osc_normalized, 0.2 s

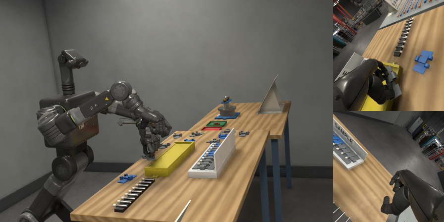R 602 -401 231, 0 0 -100, 99 17 0, 21, tips 17 22 106, 17 73 107, 6 44 74, -10 40 66, -22 39 60. L 449 -113 67, 0 0 -100, -70 71 0, 7, tips 18 -30 107, 19 -62 108, 6 -43 64, -10 -41 57, -21 -41 52. Base. Camera 1077 -1671 580, -31 93 -18, 95 30 -11

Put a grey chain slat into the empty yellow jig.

[0.000, 0.000, 0.000, 0.000, 0.000, 0.000, 0.55, 0.000, 0.000, 0.000, 0.000, 0.000, 0.000, 0.000, 0.000, 0.000, 0.000, 0.000, 0.000, 0.000, 0.000, 0.000, 0.153, -0.032, 0.003, -0.005, 0.003, 0.516, 1.00, 0.000, 0.000, 0.000, 0.000, 0.000, 0.000, 0.000, -0.006, -0.009, -0.003, -0.005, -0.006, -0.002, -0.005, -0.006, 0.000, 0.000, 0.000]
